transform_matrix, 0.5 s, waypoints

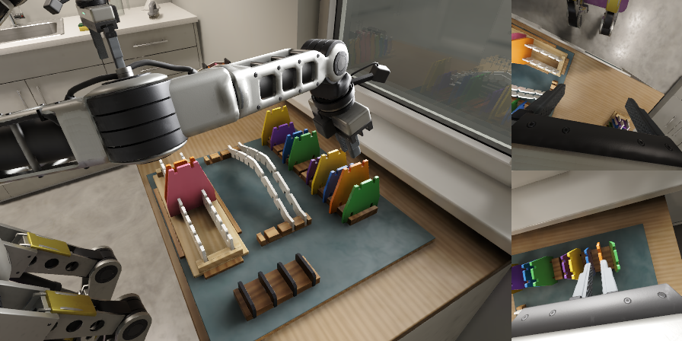R 640 -441 173, 40 -9 -91, -22 -98 0, 16. L 391 103 294, 0 0 -100, 0 100 0, 110. Base. Camera 179 -728 528, 48 63 -61, 77 -64 -5
right matrix: 0.888 -0.221 0.402 0.640 -0.203 -0.975 -0.088 -0.441 0.412 -0.004 -0.911 0.173; gripper: 0.016
left matrix: -1.000 -0.002 0.000 0.391 -0.002 1.000 0.000 0.103 0.000 0.000 -1.000 0.294; gripper: 0.110
base: 0.000 0.000 0.000

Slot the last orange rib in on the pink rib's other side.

right matrix: 0.892 -0.220 0.396 0.653 -0.200 -0.976 -0.091 -0.453 0.406 0.002 -0.914 0.155
left matrix: -1.000 -0.002 0.001 0.390 -0.002 1.000 0.000 0.104 -0.001 0.000 -1.000 0.294
